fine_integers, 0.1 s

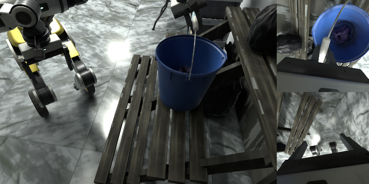R 463 -61 512, 0 0 -100, 0 -100 0, 110. L 617 445 587, 27 39 -88, -62 -62 -47, 20. Camera 1030 -108 942, -56 39 -73, 58 82 0
46329,-6130,51153,31404,-12,-13,11000,61685,44541,58706,-24596,9871,-1497,1978

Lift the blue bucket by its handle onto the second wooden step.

46270,-6153,51189,31408,-14,-3,11000,61562,44504,58809,-24604,9858,-1485,0
